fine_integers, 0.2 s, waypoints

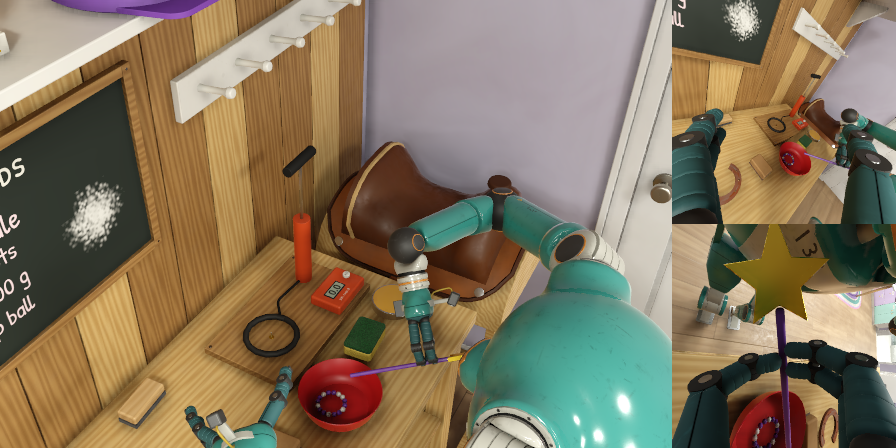R 271 -55 144, -50 50 -70, -16 75 64, 3, tips 0 -11 129, 12 9 130, -12 9 130. L 412 339 387, 62 -75 -21, -66 -65 38, 126, tips 0 75 145, 12 -74 147, -12 -74 147. Camera -69 897 1290, 39 -68 -63, -87 -50 0
27065,-5544,14422,4474,-25123,-8710,264,0,-1108,12854,1151,867,12958,-1152,865,12970,41188,33944,38681,19360,-4757,12873,12610,0,7515,14544,1152,-7410,14652,-1151,-7410,14652

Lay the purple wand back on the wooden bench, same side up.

27264,-5891,14622,4437,-25028,-8670,0,0,203,12036,1152,-323,12168,-1152,-232,12337,41113,34040,38642,19382,-4746,12869,12610,0,7515,14544,1151,-7410,14652,-1152,-7410,14652
